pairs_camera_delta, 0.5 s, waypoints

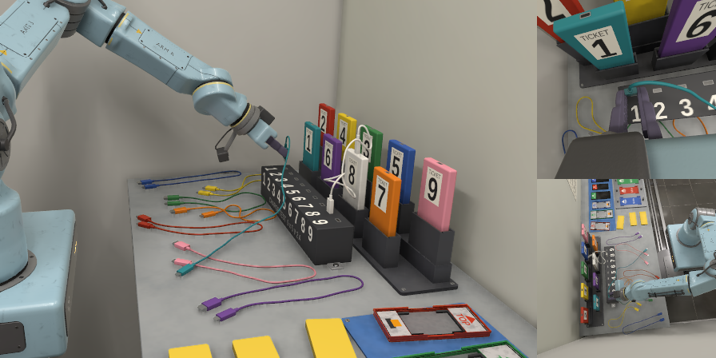R 25 -65 1181, 71 57 41, 27 31 -91, 14. Base. Camera 1212, 3 -95 -31

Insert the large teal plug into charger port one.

position x=+1 y=+17 z=+4 grip=-14
